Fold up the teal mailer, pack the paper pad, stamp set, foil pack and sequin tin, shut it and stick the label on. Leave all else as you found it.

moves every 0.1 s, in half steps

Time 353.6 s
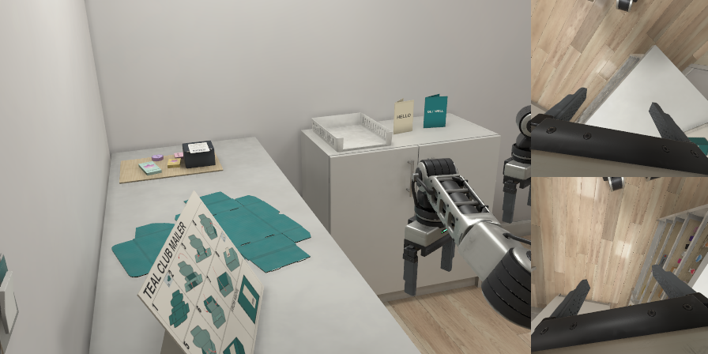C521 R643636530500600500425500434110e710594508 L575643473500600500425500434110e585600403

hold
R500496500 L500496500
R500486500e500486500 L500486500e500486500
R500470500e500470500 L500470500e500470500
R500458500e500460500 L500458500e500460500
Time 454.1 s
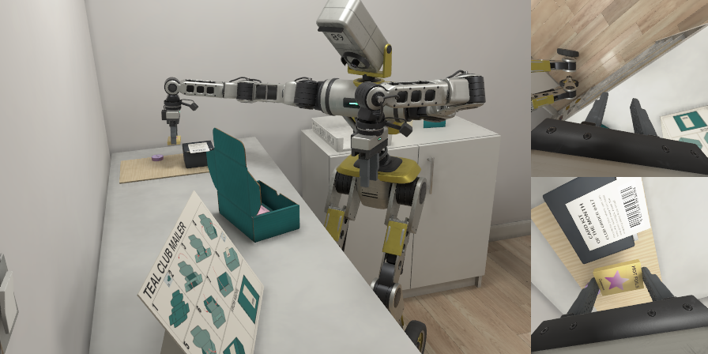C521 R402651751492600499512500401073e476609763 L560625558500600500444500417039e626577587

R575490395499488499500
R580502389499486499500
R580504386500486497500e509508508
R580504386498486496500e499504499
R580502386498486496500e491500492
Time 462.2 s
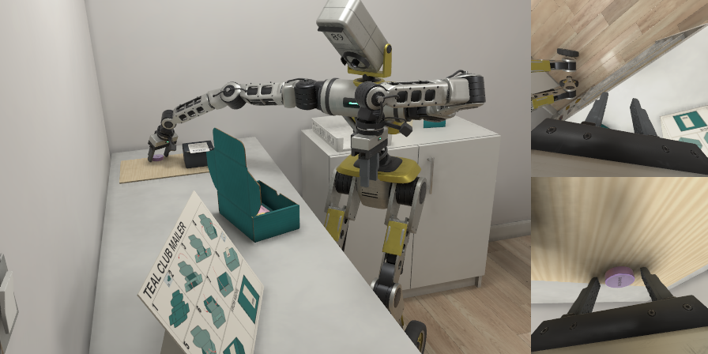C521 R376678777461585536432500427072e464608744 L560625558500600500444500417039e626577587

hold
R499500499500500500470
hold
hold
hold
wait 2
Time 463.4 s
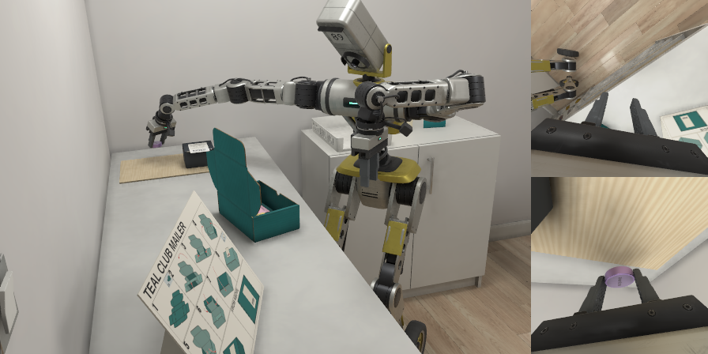C521 R376660777461585536432500427048e469605754 L560625558500600500444500417039e626577587

R535442459
R547466440
R560480420500498500500
R572494401
R582502390500498497500
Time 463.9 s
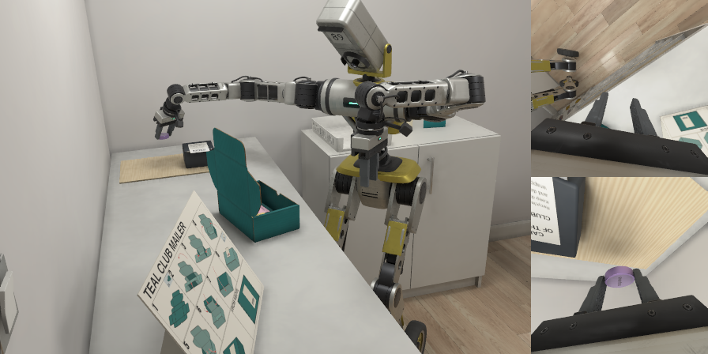C521 R390650759460584536432499426048e479607766 L560625558500600500444500417039e626577587

R586504389500496497500
R586504389
R585506388500498497500
R585506388500498497500
R585506388500496497500
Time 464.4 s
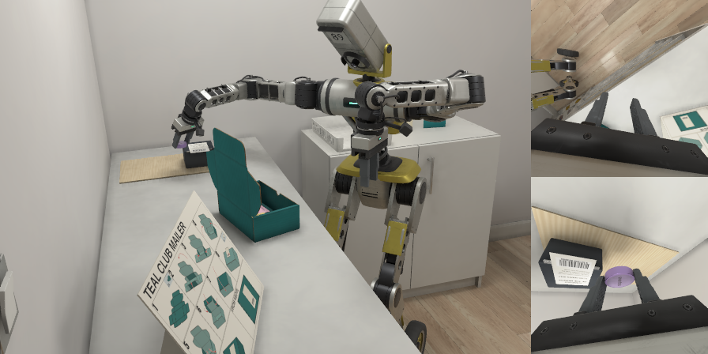C521 R412650729459584535434499425048e479606767 L560625558500600500444500417039e626577587

R586506389
R587506387498498496500
R587504387500498497500
R586504389501496496500
R586506389
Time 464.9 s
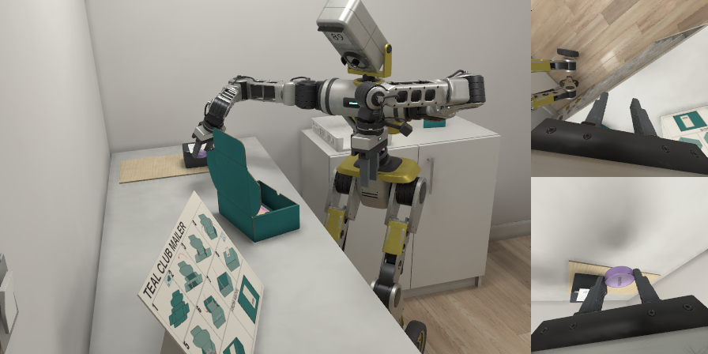C521 R435650699458584533436499423048e468603752 L560625558500600500444500417039e626577587

R586506389500498497500
R582504388501496499500e455480380 Le500500500
R577506386e465476364
R572504384e477476362
R573508382e494468356
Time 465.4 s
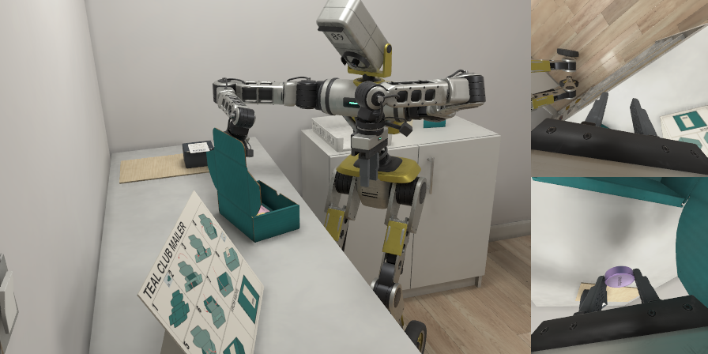C521 R457652668458584533438500422048e458598718 L560625558500600500444500417039e626577587

R572506381e512452354
R567504380e532440356
R563508381e548448362
R559518386e553480378
R543558418e540522409
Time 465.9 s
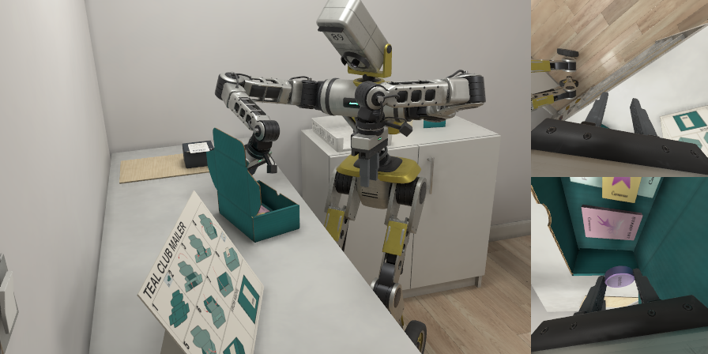C521 R475654636458584534438500422048e467587680 L560625558500600500444500417039e626577587

R521606462e522554444
R504608490
R500580500
R500542503
R499516501
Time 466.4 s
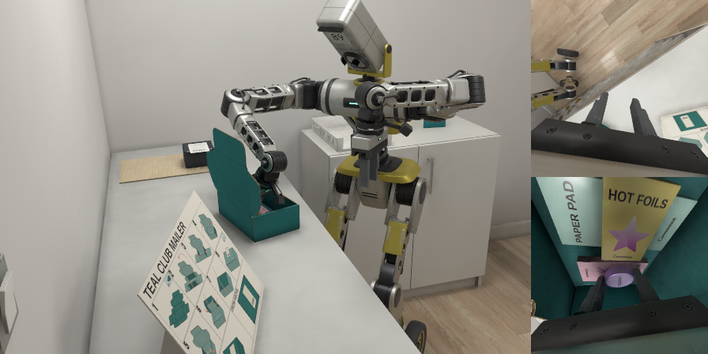C521 R478675631458585533438500422048e471598671 L560625558500600500444500417039e626577587

hold
hold
R499500501500500500522
hold
hold
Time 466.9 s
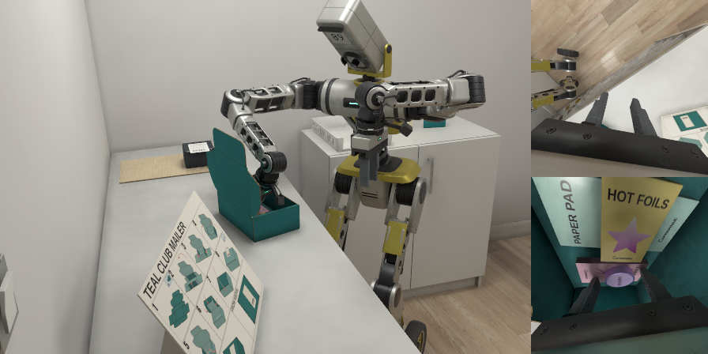C521 R478676632458585533438500422070e471599672 L560625558500600500444500417039e626577587

hold
hold
R500478500
R500446500
R501434499500486494500
R503440500501468487500e487458532
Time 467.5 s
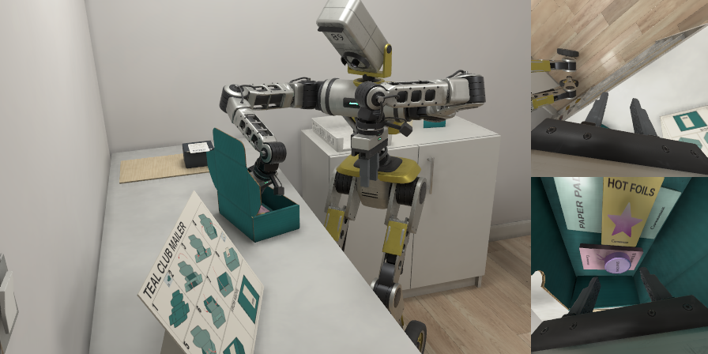C521 R478667631458585531441501419070e469594674 L560625558500600500444500417039e626577587

R501450501502454480500
R504460501502446477500
R506466500503442476500
R507466498503442476470
R510466498502442477500
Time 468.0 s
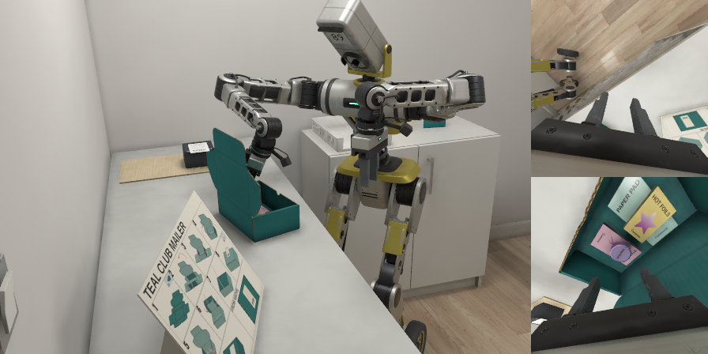C521 R479655631466593514489510401058e464588686 L560625558500600500444500417039e626577587

R511468500502442477500e489488539
R513468498503442476500e490488537
R514468497503440476500
R515468498503440476500
R515468498503442476500
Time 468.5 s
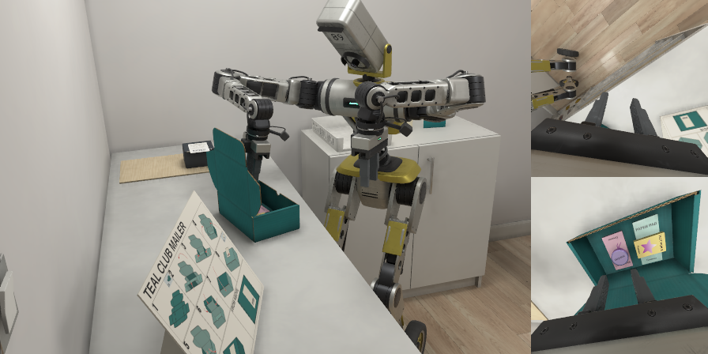C521 R483646631484599501545509411040e462586696 L560625558500600500444500417039e626577587

R514468499502442477500
R514470499502442477500
R510480498502460483500
R504492498501484493500
hold
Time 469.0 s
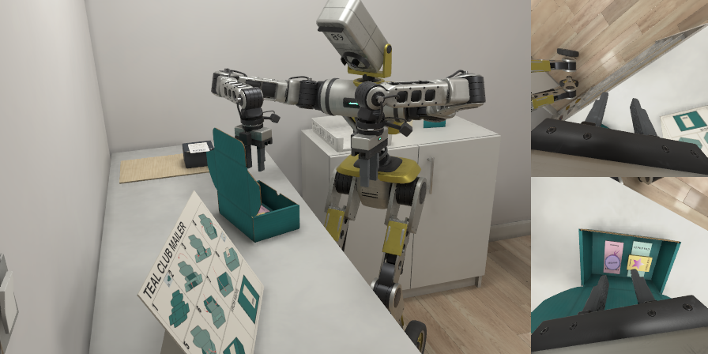C521 R486640631500600500577500436040e461587698 L560625558500600500444500417039e626577587

hold
R500500500500500500500
B500500494
B500500482
R499500501 B500500466
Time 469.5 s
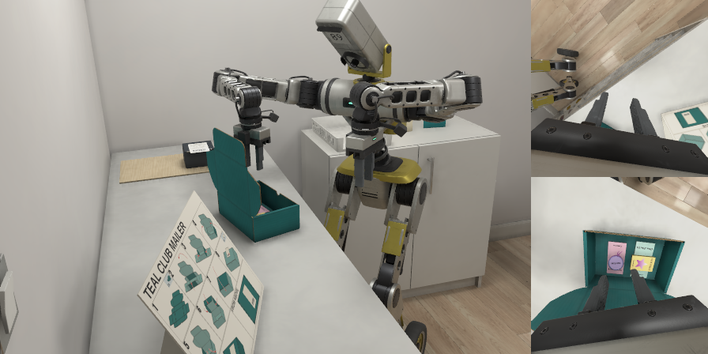C521 R484640634500600500575500434040e461587701 L555625559500600500441500419039e623577586

L496500502 B500500451
B500500440
R499500502 B500500434
B500500431
B500500433
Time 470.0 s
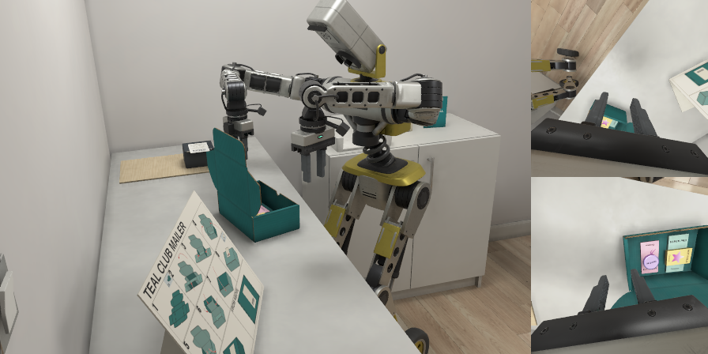C521 R472640661500600500557500418040e465587730 L523625570500600500424500435039e597577581

B500500440
B500500451
B500500464
B500500479
R501500498 L501500498
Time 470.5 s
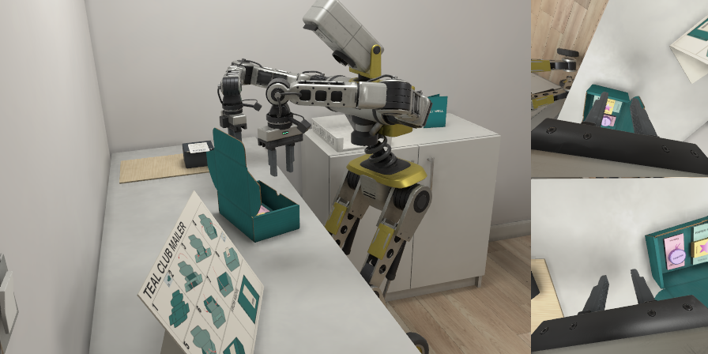C521 R468640677500600500545500411040e472587749 L506625581500600500415500447039e578577580

L503500497
R501500498
hold
hold
hold
hold
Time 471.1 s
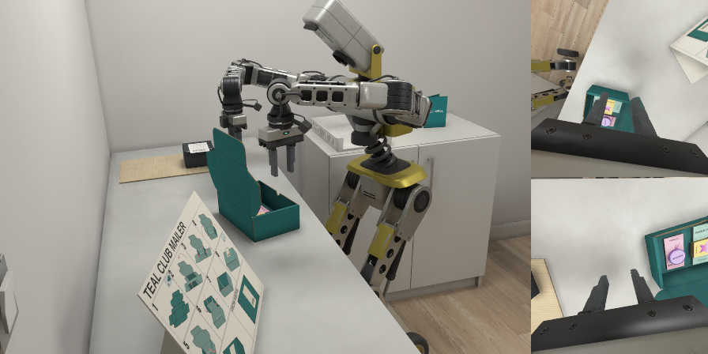C521 R468640677500600500545500411040e472587749 L507625580500600500415500447039e578577580

R489490490490474503500
R475482481480448508500
R470478477476438509500
R470478477476436509500
R470478475475436511500
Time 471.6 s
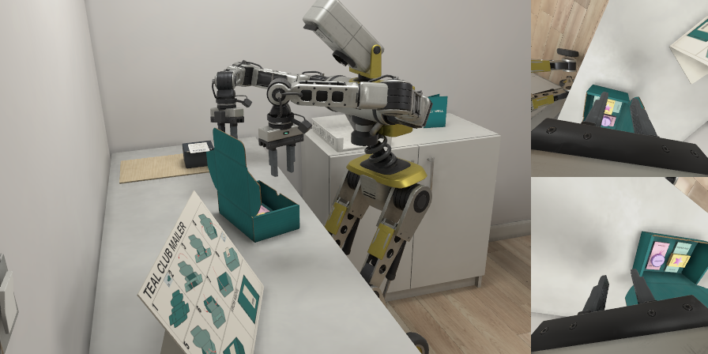C521 R461635671498598480582490444040e473589753 L507625580500600500415500447039e578577580

R470478475475438511500e502504511
R472478478478438509500
R472476478477438511500 L496500501
R470478477475438511500 L478504501499502502500
R470480477476436509500 L457506502499502504500
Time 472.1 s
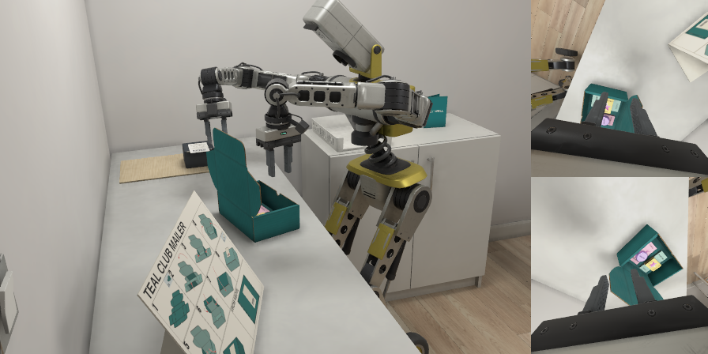C521 R453629665508591460600492501040e473592754 L504625580499600500415499447039e577577581

R470480475476436509500 L434508503497504503500
R471482473477438511500 L425508502496504505500
R476500466480444510500 L451506502
R483516458483454507500
R491514470488474504500
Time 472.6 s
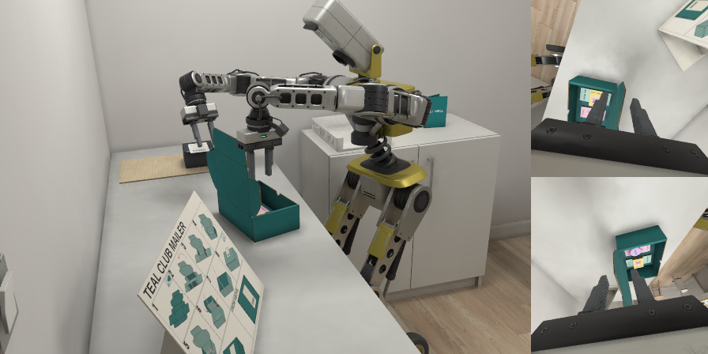C521 R447628656525584452587503550040e470597744 L492627580497600498414496449039e565580587

R497506490495492502500
R497500501
Re501492503
hold
L500500500
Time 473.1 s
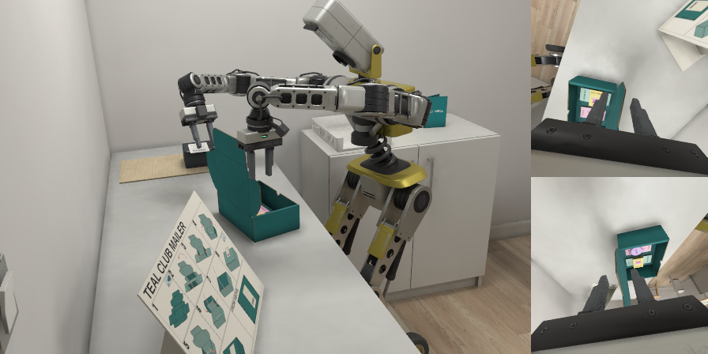C521 R447628656524584451586505551040e470597743 L492627580496600498414496449039e565580587

R503502499 L497502501500502500500
R503514491501502498500 L494514498501502498500
R506528483503504497486 L493530496501504496486
R510542476503504497500 L495546496
R513544473501502498460 L499552497501500498474e498518495
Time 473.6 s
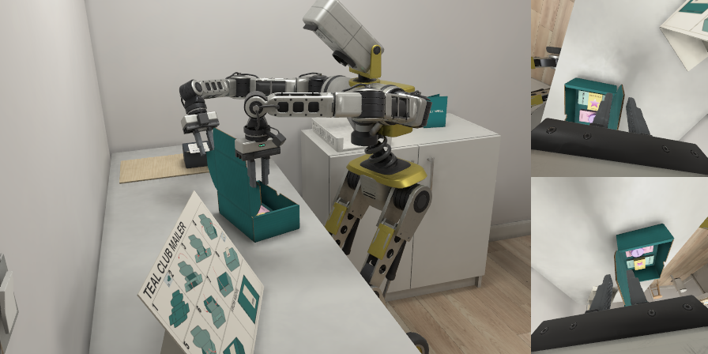C521 R449635652525584452587502549011e469599741 L491634580498600499413498451011e563583587

R508530482 L501534498
L499516502500500500500
hold
hold
hold
R504514493501504498500 L499516502501496498500
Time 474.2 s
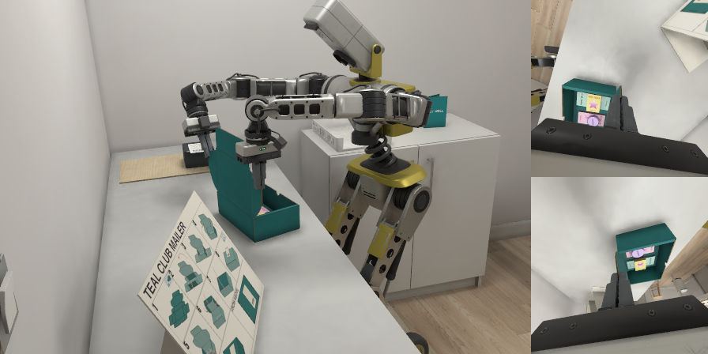C521 R449636651524584451588503548002e469600740 L491635580498600498414497450001e563583587

R514514496501526498500 L508516507503474499500
R523514500501550498500 L518518517503450499500
R530514500501562498500 L520516522503438499500
R530514498501564496500e510482539 L519516525503434497500e517490493
R530512493502562494500 L514516526503434497500e511488498
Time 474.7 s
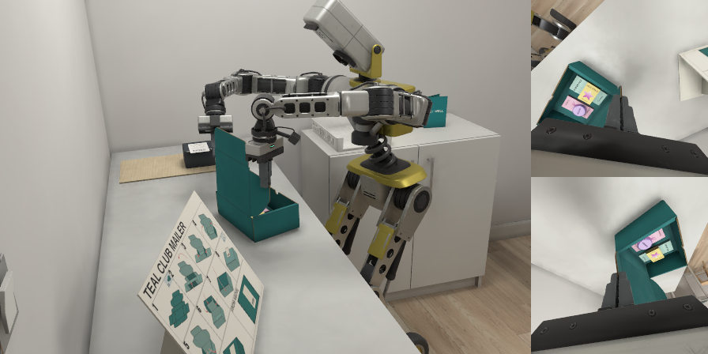C521 R455636652498583444600503501002e471598752 L495635584497600498448497414001e568581584

R530512491502562494500 L513516530503434497500e506490500
R529512489504562495500 L509514530503434497500e501490503
R530512487504560495500 L506514532504434495500
R527512484504560493500 L502514532504434495500
R525512481504562493500 L499514534503434497500
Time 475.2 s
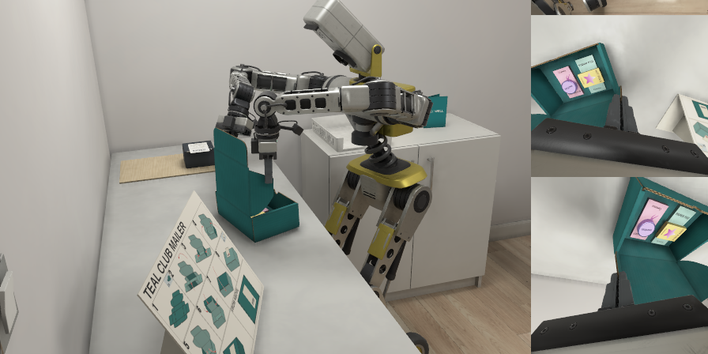C521 R462636649468582453583501444002e471592748 L497635592498600499508499400001e569578585

R526512479501562496500 L497514533503436499500e490488511
R524514481501560498500 L495516532502438501500
R522516484497550503500 L499518529498448506500
R522520493493536508500 L504522525495464513500
R524528504487518519500 L516530520490482524500
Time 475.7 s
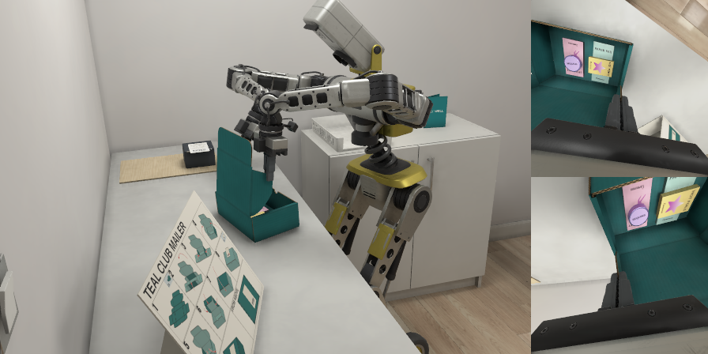C521 R469638646443576467550500413002e470589731 L497637599489599493551500414001e571574586

R527536513483506530500 L526538517483494532500
R528544518481500538500e496528482 L530546517478498539500
R526546517478500539500e498536468 L530550517476500540500
R525546515478500539500e500548458 L529552514476502538500
R521546513481498538500e504556451 L525550513479502537500
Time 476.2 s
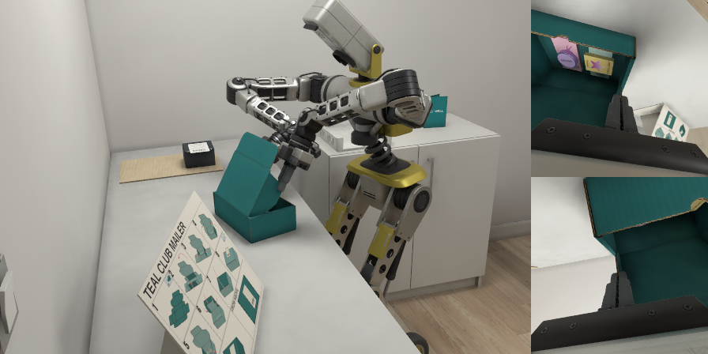C521 R476648650420538453550499414002e470599723 L504648604451582470551499414001e583571581

R516540510484498535500e507552456 L520546511483502532500e497518490
R511532506487500525500e508544463 L514536509487500525500e491550482
R508518503492500512500 L508522507494500513500e498546480
R504506501499500504500
hold
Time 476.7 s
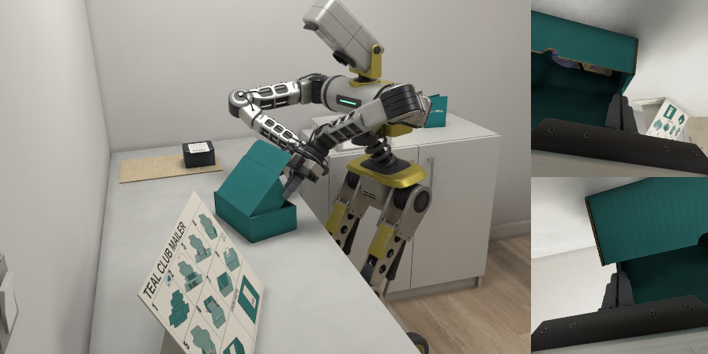C521 R478654652416520450551500414002e472608715 L506653605438570463551500414001e582580578

hold
L500500500500500500500
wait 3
L500500500500500500520
hold
hold
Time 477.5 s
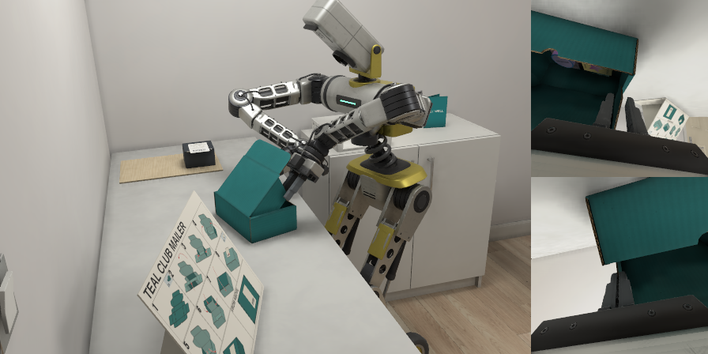C521 R478654652416520450551500414002e472608715 L506653605439570463551500414021e582580578

hold
hold
L512488508503500499500
L527472513
L535474489501500498500
L537488453e577516471
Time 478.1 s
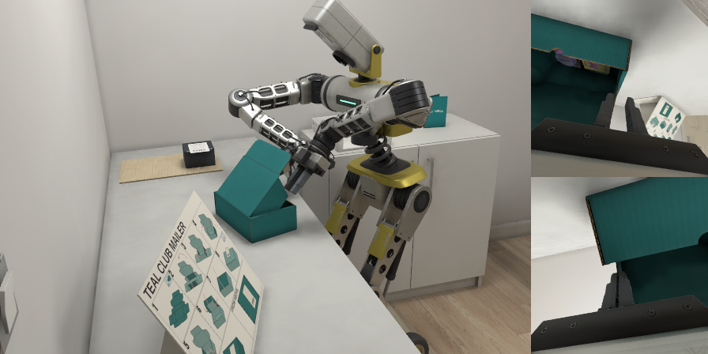C521 R478654652416520450551500414002e472608715 L512649604439571464551500414021e587577577

L538490420499504497500e614540463
L537480403498508495500e635548470
L525460422492522487500e609526489
L506440458484540478540e562492504
L494426485480552472540e528464512
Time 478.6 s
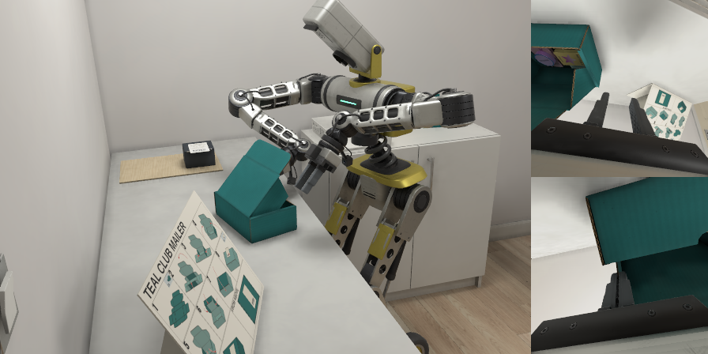C521 R478654652416520450551500414002e472608715 L518638586441576472530488405051e614584572

L491422497479556469534
L486424504479556468500
L483430513481554468500
L474446533481554470500
L465468554481556470500
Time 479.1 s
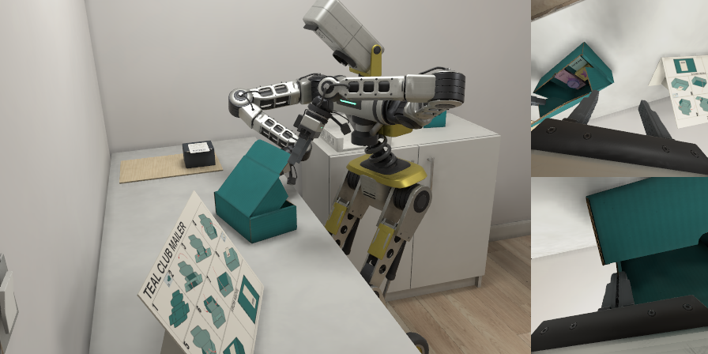C521 R478654652416520450551500414002e472608715 L513620591454587485474470408070e609572576

L459486564481556468500
L460496567481554468500e411464533
L460502567481554470500e409470539
L458502566480554472500e409478543
L454502573485544476500e409484549
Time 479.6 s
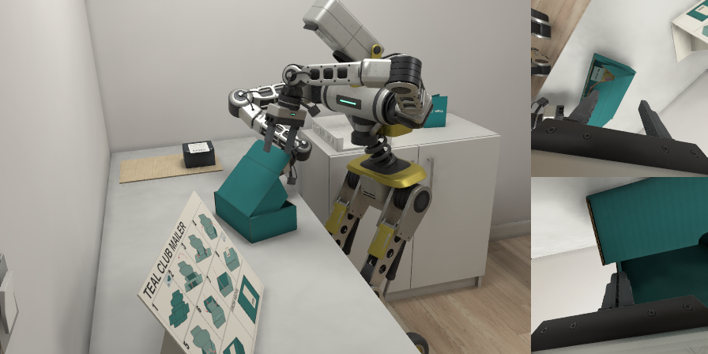C521 R478654652416520450551500414002e472608715 L502619609474596488425472440070e584564585

L448500586489532483500e409488558
L442502596494518492500e412492567
L440504602e416496573
L455512577500500500500e441502554
L476518540
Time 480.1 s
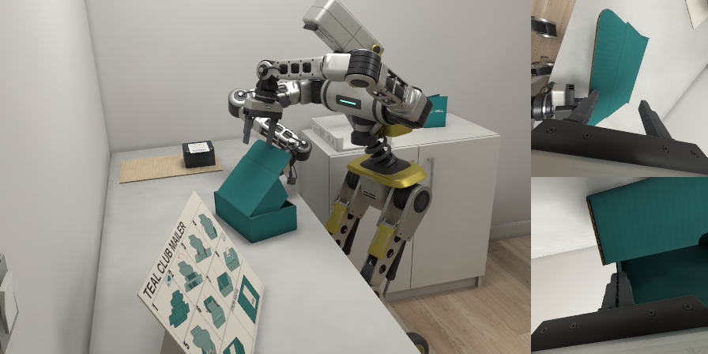C521 R478654652416520450551500414002e472608715 L488621632479597486417475450070e562562602

L492514512
L497506501
hold
hold
L511512506499500502500
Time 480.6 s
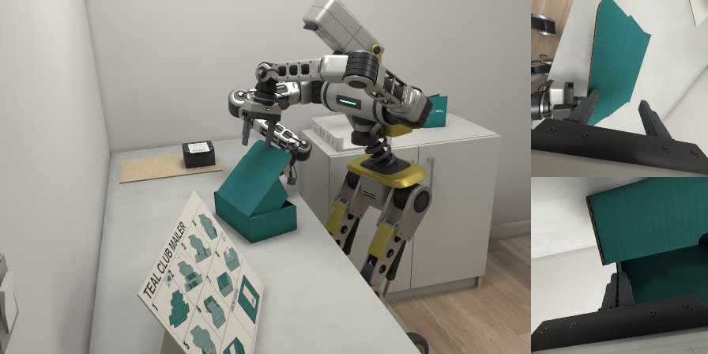C521 R478654652416520450551500414002e472608715 L488622633478597487417474450070e560563602

L521526512499500504500
L523536514496500505500
L520542511496500507500
L514546509495500509500e503498499
L509548505494500511500e497500503
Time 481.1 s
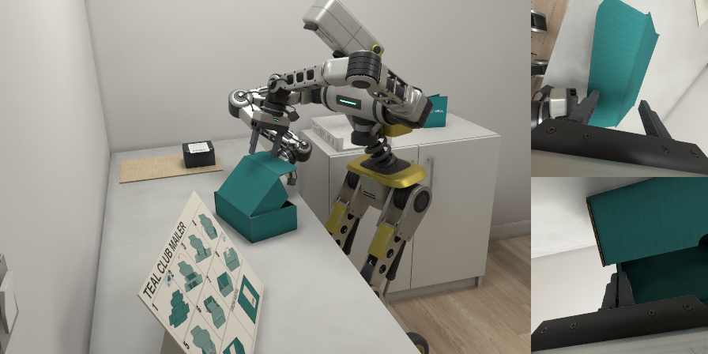C521 R478654652416519450551500414002e472609715 L492632636470594482420466451069e562562601

L500548500492502510500e492504504
L493548496493502508500e488510504
L486542491494500511500e487510506
L486532491495500509500
L500508500497500501500
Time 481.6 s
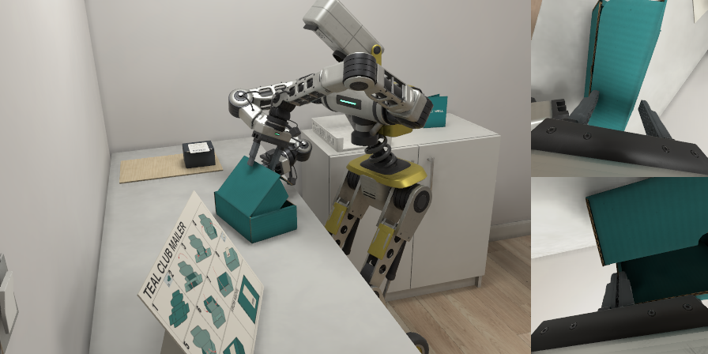C521 R478654652416520450551500414002e472608715 L490641634463590478423456454070e560564602

L514482507503500492500
L516464508506500489500
L511462504508500490500
L504476501504500493500
L500490500
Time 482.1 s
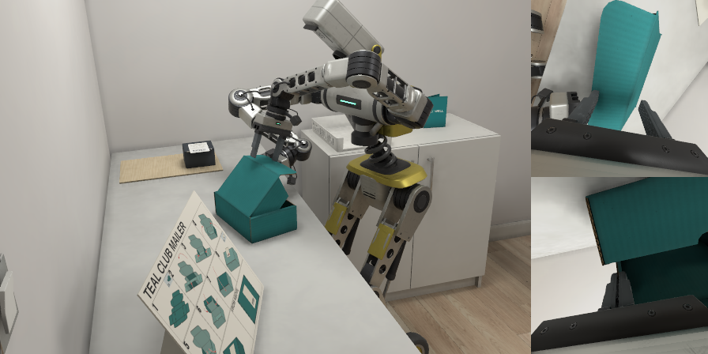C521 R478654652416520450551500414002e472608715 L493634636470594482420465452070e562562601

hold
hold
R497502501500500500512
R501502504501500496500
R516498514507502486500
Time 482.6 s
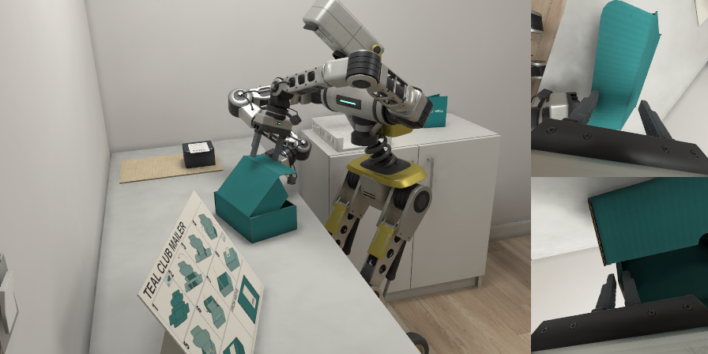C521 R478654653416523450551500414014e471608716 L493634636470593482420465452070e562562601

R526496524513500475500
R500496536510494470500
R464496543501488466486e488450635 Le501500498
R443496538495484458500e503448676
R438494521494480449500e528472685
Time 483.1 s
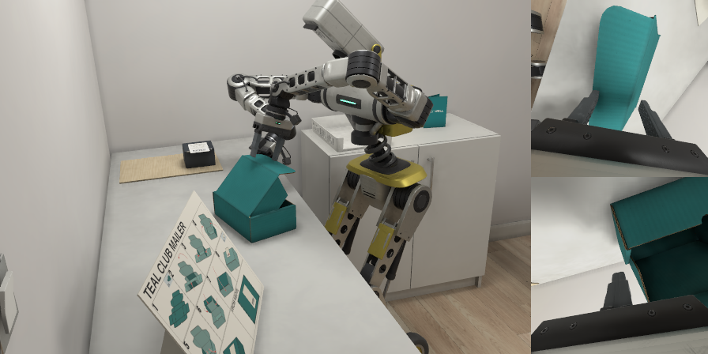C521 R472653662434551444557485419000e470599742 L493634636469593482420464452070e562562601

R440490509493480447500e542494656
R443490500492480449500e539490602
R446490490491480451500e526478553
R455490485493482458500e511476517
R465494480493486464500
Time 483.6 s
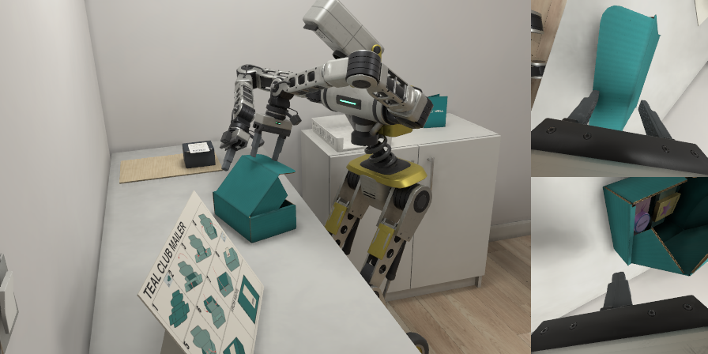C521 R458651660472568433557455431000e477595767 L493634636469593482420464452070e562562601

R470496477494488468500
R467496478496488469500e490502480
R469498474495486465500e484526471
R471502467495484460500e480540459
R473500461495484460500e478550448
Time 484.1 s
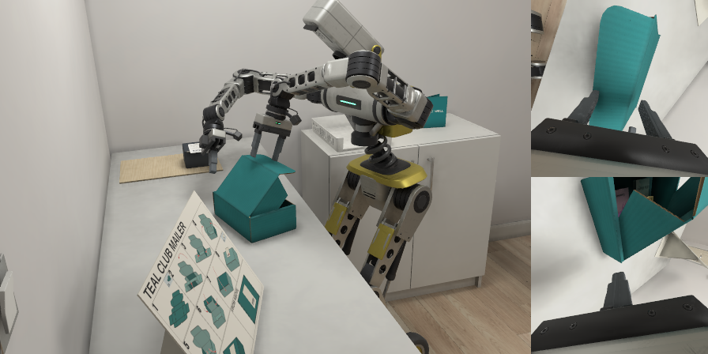C521 R449650652504569428546435440000e474598759 L493634636469593482420464452070e562562601

R485504452492482455500e478556429
R499512441492478444500
R513520420493480453500
R522524398494490475500
R523522413497498490500
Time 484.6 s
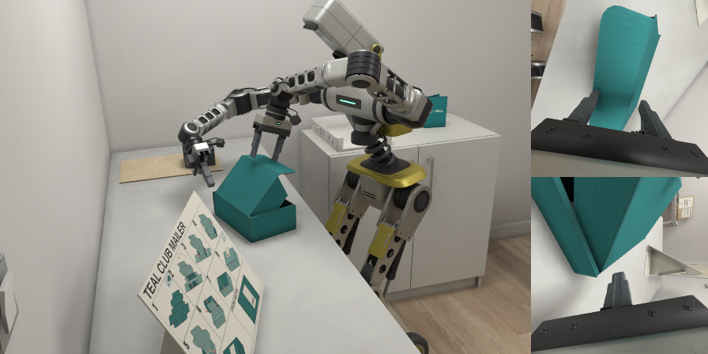C521 R452654631539557428527418450000e470612733 L493634636470593482420464452070e562562601

R510512457
hold
hold
hold
hold
R511532474500498500500 L495500502500498500500
